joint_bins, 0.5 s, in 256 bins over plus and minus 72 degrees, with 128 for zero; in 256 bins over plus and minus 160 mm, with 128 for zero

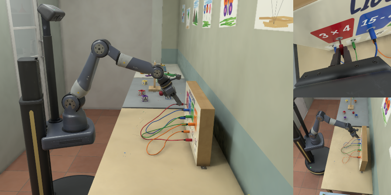R joints 23 35 72 4 38 -6, 639 -240 163, 55 -19 -81, -34 -94 0, 12. Torso joints 378. Base. Camera 22 -1516 612, 30 91 -29, 95 -31 1

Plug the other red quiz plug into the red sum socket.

128 132 122 128 130 128 0 128 128 128 128
